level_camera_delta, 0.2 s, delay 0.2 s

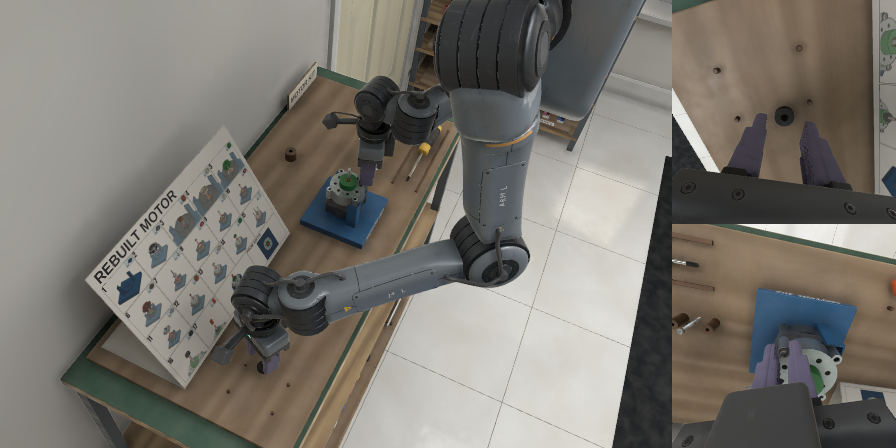R 125 962 915, 0 100 0, -7 0 -100, 13. L -67 1029 523, 0 100 0, -64 0 77, 37. Base. Camera 1087, 5 78 63, 100 -6 0

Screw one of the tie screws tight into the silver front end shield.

R500490500500478500500 L500500500 B500500500
